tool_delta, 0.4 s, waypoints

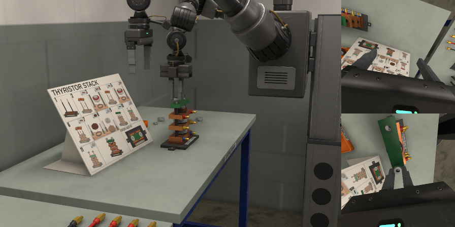R 19 294 1602, 0 100 0, 94 0 -34, 21. L -95 159 1365, 0 100 0, -32 0 -95, 110. Base. Camera 487, 0 22 98, 100 0 0

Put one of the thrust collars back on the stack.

R500500513500500500479 L500500500 B500500500
